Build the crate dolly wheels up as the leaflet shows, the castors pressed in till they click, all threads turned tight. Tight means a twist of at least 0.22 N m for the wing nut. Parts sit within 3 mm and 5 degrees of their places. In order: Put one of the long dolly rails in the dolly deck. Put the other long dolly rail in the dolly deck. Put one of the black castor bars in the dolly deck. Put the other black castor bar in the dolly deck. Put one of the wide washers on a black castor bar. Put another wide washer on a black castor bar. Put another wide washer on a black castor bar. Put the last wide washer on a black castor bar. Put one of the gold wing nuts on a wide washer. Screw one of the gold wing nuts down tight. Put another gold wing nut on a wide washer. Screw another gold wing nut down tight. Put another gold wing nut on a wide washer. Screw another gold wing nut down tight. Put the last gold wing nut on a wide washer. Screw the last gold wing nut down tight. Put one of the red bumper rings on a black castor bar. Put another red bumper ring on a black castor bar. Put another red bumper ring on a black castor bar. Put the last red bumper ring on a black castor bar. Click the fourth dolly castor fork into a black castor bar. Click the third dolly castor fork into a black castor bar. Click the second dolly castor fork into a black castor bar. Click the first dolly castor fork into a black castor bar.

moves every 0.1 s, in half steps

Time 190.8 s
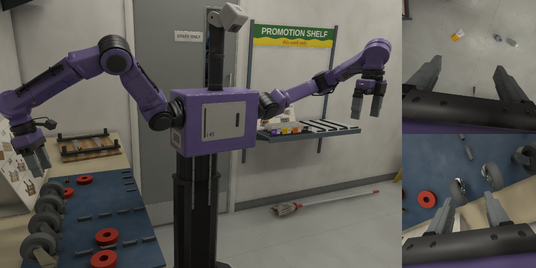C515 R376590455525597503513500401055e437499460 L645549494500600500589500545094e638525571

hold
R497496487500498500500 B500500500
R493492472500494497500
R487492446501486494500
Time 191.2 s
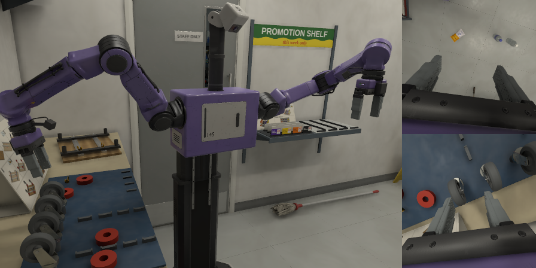C515 R376589454525597504514500401055e437499460 L645549494500600500589500545094e638525571

R481492423501476492500
R475496399503464487500
R471500385504456486500
R474510385506452485500
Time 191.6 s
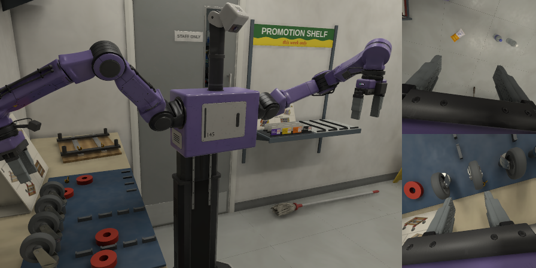C515 R372588440529595510530500405055e430504459 L645549494500600500589500545094e638525571

R480526395506452485500
R492548419506454485500
R503570446506456488500
R518596478507456487500e479574468
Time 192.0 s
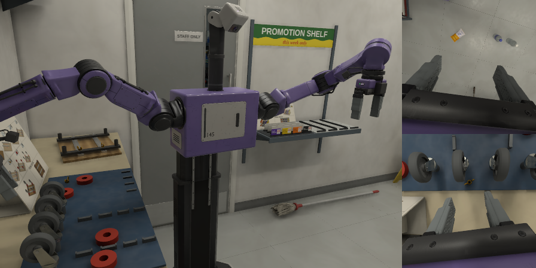C515 R370594425533592522554501416055e420517455 L645549494500600500589500545094e638525571

R528612503508454488500
R532612520507460489500
R531598529507468492500
R525574528503480495500
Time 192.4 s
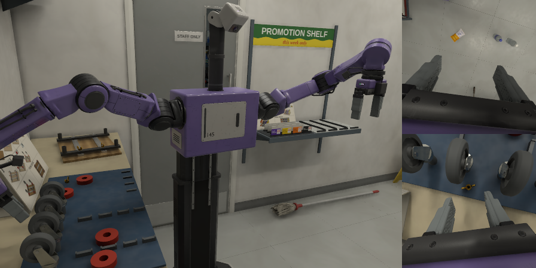C515 R375611426533588533572500430055e420526450 L645549494500600500589500545094e638525571

R519552523
R511530514500494500500
hold
R501504502
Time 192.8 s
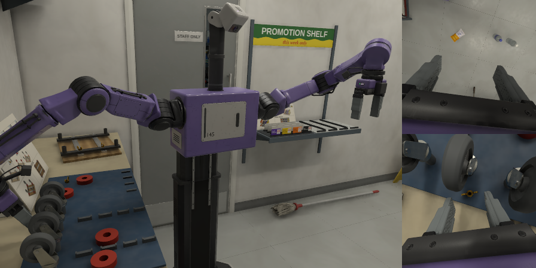C515 R377618429532588536575500434055e421527449 L645549494500600500589500545094e638525571

hold
hold
R504510505
R508520509
R514534514
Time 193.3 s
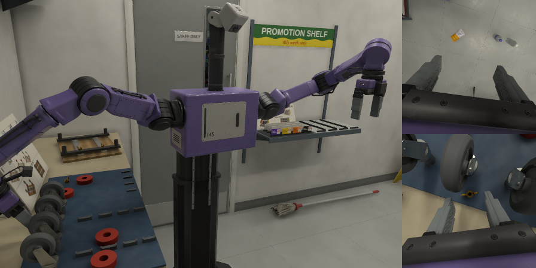C515 R377619430531588536575500434055e421527449 L645549494500600500589500545094e638525571

R517542517500502500500
R517544517
R514542517
R511532514
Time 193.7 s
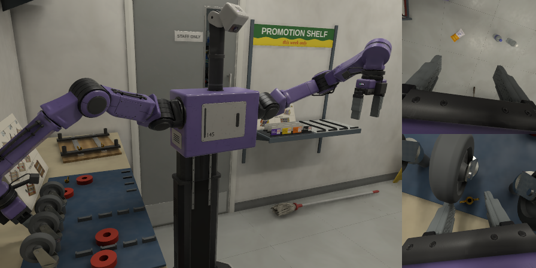C515 R380626432532588536575500434055e421529448 L645549494500600500589500545094e638525571

R509524511
hold
hold
R501502502
